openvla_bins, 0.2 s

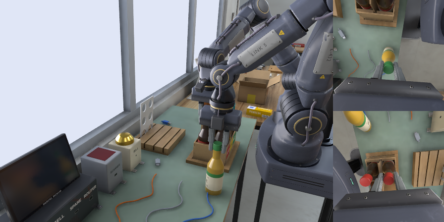R 146 32 992, -2 93 36, -91 -16 38, 31. L 153 109 810, -2 93 37, 92 16 -37, 27. Base. Camera 555, 2 -93 -37

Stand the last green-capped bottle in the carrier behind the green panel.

128 128 128 128 128 128 98 128 128 128 128 128 128 0 128 128 128
